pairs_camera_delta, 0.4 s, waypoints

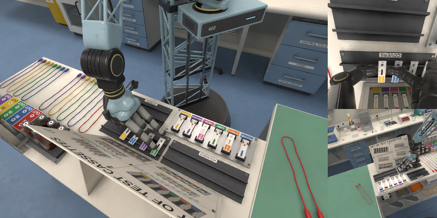R -124 71 672, 11 68 73, 86 30 -41, 20, tips 0 -23 157, 30 122 159, 0 20 160, -30 125 157. Camera 565, -5 -65 -75

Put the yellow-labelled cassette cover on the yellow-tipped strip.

position x=+1 y=+1 z=+1 rotation rx=-0.1 ry=+0.0 rz=+0.0 grip=-7 thumb thumb_x=+0 thumb_y=+4 thumb_z=+1 index index_x=+0 index_y=+3 index_z=-3 middle middle_x=+0 middle_y=-5 middle_z=+0 ring ring_x=+0 ring_y=+0 ring_z=+0
